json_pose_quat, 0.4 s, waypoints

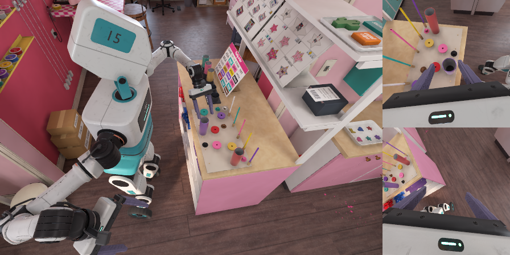R 211 -466 1191, 42 19 -89, -33 -88 -34, 128. L 432 179 1028, 31 -48 -82, -84 -54 0, 76. Base. Camera 378 -573 1878, -2 61 -80, 100 9 4
{"right": {"position": [0.211, -0.466, 1.191], "rotation": [0.139, -0.950, 0.203, -0.192], "gripper": 0.128}, "left": {"position": [0.432, 0.179, 1.028], "rotation": [0.142, 0.839, -0.456, 0.262], "gripper": 0.076}, "base": [0.000, 0.000, 0.000]}

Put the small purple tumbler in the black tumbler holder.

{"left": {"position": [0.432, 0.162, 1.026], "rotation": [0.144, 0.838, -0.457, 0.263]}}
